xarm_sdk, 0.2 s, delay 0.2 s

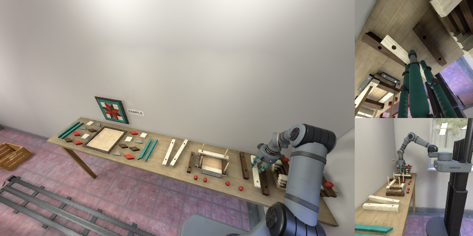R 567 -223 83, 1 0 -100, -7 -100 0, 40. Base. Camera 22 191 869, 74 21 -64, 27 -96 0
arm.set_servo_cartesian([567.0, -223.2, 83.1, -179.9, -0.6, -4.1])
arm.set_gripper_position(268)
base.move(0.0, 0.0, 0.0)

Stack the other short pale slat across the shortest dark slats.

arm.set_servo_cartesian([541.5, -151.3, 166.9, -180.0, 0.1, -25.7])
arm.set_gripper_position(207)
base.move(0.0, -0.1, 0.0)
